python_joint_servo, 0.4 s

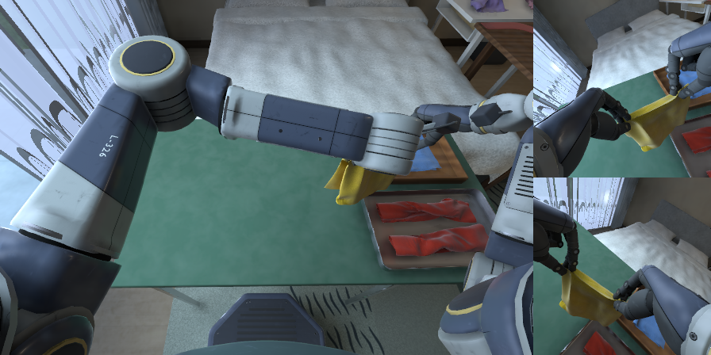R joints 63 47 -36 98 66 -101 -11, 439 -322 1047, -4 25 -97, 93 35 5, 0, tips 15 36 124, 24 49 125, 6 54 125, -11 43 56, -22 42 51. L joints -17 95 -96 84 55 -89 118, 404 -195 1048, 9 -24 -97, -98 -18 -5, 0, tips 16 -38 125, 24 -52 126, 6 -52 126, -10 -43 56, -22 -42 51. Torso joints 609. Base. Head 0 57. Camera 72 -2 1462, 56 0 -83, 0 -100 0
right.servo_j([1.101, 0.818, -0.635, 1.716, 1.158, -1.766, -0.198])
right.gripper.move(0.000)
right.move_thumb(0.015, 0.036, 0.124)
right.move_index(0.024, 0.049, 0.125)
right.move_middle(0.006, 0.054, 0.125)
right.move_ring(-0.011, 0.043, 0.056)
right.move_little(-0.022, 0.042, 0.051)
left.servo_j([-0.305, 1.661, -1.669, 1.465, 0.956, -1.545, 2.067])
left.gripper.move(0.000)
left.move_thumb(0.016, -0.038, 0.125)
left.move_index(0.024, -0.052, 0.126)
left.move_middle(0.006, -0.052, 0.126)
left.move_ring(-0.010, -0.043, 0.056)
left.move_little(-0.022, -0.042, 0.051)
torso.move(0.609)
base.move(0.000, 0.000, 0.000)
head.move(-0.001, 0.999)

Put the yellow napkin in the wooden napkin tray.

right.servo_j([1.193, 0.910, -0.654, 1.545, 1.265, -1.762, -0.359])
right.move_thumb(0.018, 0.060, 0.115)
right.move_index(0.021, 0.038, 0.121)
right.move_middle(0.005, 0.046, 0.120)
right.move_ring(-0.010, 0.043, 0.056)
right.move_little(-0.021, 0.041, 0.052)
left.servo_j([-0.503, 1.642, -1.669, 1.225, 0.951, -1.547, 2.059])
left.move_thumb(0.016, -0.051, 0.121)
left.move_index(0.022, -0.045, 0.123)
left.move_middle(0.006, -0.046, 0.123)
left.move_little(-0.021, -0.042, 0.051)
